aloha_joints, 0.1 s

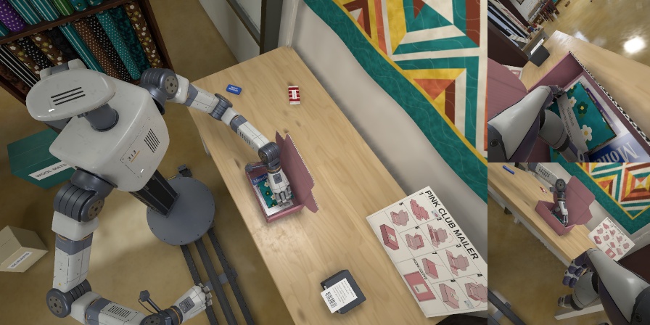R joints -3 51 8 108 90 -75 -54, 441 -329 958, 8 15 -98, 46 87 17, 16, tips 9 10 125, 20 40 114, 5 42 112, -11 44 112, -28 57 109. L joints 20 29 -29 92 45 -60 -22, 551 169 824, 4 3 -100, -71 71 -1, 96, tips 16 22 117, 21 -116 118, 4 -114 121, -12 -114 118, -28 -107 100. Torso joints 780. Base. Camera 592 -228 2021, -18 36 -92, 92 39 -2
[0.343, 0.506, -0.510, 1.611, 0.781, -1.039, -0.379, 1.00, 0.016, 0.022, 0.117, 0.021, -0.116, 0.118, 0.004, -0.114, 0.121, -0.012, -0.114, 0.118, -0.028, -0.107, 0.100, -0.060, 0.887, 0.139, 1.879, 1.574, -1.300, -0.935, 0.17, 0.009, 0.010, 0.125, 0.020, 0.040, 0.114, 0.005, 0.042, 0.112, -0.011, 0.044, 0.112, -0.028, 0.057, 0.109, 0.780, 0.000, 0.000, 0.000]

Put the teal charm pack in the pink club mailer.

[0.337, 0.503, -0.513, 1.602, 0.779, -1.026, -0.385, 1.00, 0.012, 0.017, 0.118, 0.021, -0.110, 0.121, 0.005, -0.107, 0.123, -0.011, -0.105, 0.121, -0.028, -0.107, 0.101, -0.059, 0.887, 0.138, 1.878, 1.574, -1.301, -0.935, 0.16, 0.009, 0.010, 0.125, 0.020, 0.040, 0.113, 0.005, 0.042, 0.112, -0.011, 0.044, 0.112, -0.028, 0.057, 0.109, 0.780, 0.000, 0.000, 0.000]
